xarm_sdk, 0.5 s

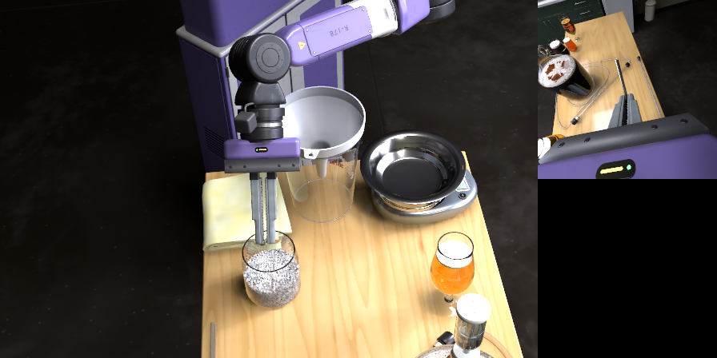R 522 -805 264, 43 -50 -75, -74 -67 3, 5. Camera 1119 -1320 1217, -51 46 -73, 73 68 -8
arm.set_servo_cartesian([522.1, -805.0, 263.8, 177.9, -41.1, -46.6])
arm.set_gripper_position(38)

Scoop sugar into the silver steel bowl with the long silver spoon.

arm.set_servo_cartesian([519.4, -807.5, 253.6, 177.2, -42.1, -44.2])
arm.set_gripper_position(0)
